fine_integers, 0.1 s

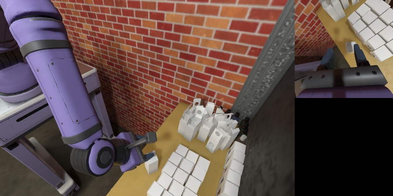R 900 23 174, 19 71 -68, 86 -45 -23, 53. Camera 1056 -162 601, -45 61 -65, 81 58 -2
89950,2258,17447,-21495,-11666,-7277,5283

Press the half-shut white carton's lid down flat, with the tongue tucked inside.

91275,930,16525,-21684,-11397,-7381,5282
